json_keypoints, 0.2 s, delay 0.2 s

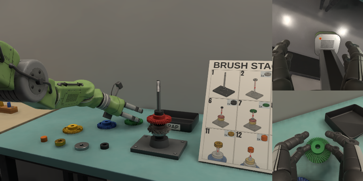R 737 -430 36, 60 -62 -50, -72 -70 0, 37, tips 18 -27 146, 18 25 146, -18 27 146, -18 -26 146. L 345 178 166, 0 0 -100, 0 -100 0, 126, tips 18 74 147, 18 -74 147, -18 -74 147, -18 74 147. Base. Camera -233 -551 360, 97 11 -23, 11 -99 -4
{"right": {"points": [664.6, -355.3, 96.0, 757.3, -410.3, 36.1, 716.7, -449.8, 36.4], "thumb": [18.3, -27.2, 145.8], "index": [18.4, 25.5, 145.8], "middle": [-18.4, 26.7, 146.1], "ring": [-18.4, -25.9, 146.0]}, "left": {"points": [344.9, 177.7, 286.1, 345.3, 104.5, 166.2, 345.4, 250.6, 166.0], "thumb": [18.4, 74.0, 146.6], "index": [18.4, -74.1, 146.5], "middle": [-18.4, -74.1, 146.5], "ring": [-18.4, 74.1, 146.5]}, "base": [0.0, 0.0, 0.000]}

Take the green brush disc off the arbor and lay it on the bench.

{"right": {"points": [661.2, -354.1, 99.7, 757.4, -405.3, 39.4, 709.7, -451.8, 39.7], "thumb": [18.3, -31.1, 146.4], "index": [18.4, 30.9, 146.3], "middle": [-18.4, 31.3, 146.1], "ring": [-18.4, -35.1, 147.0]}, "left": {"points": [345.0, 177.8, 286.0, 345.3, 104.6, 166.1, 345.3, 250.7, 165.9]}, "base": [0.1, -0.2, 0.000]}
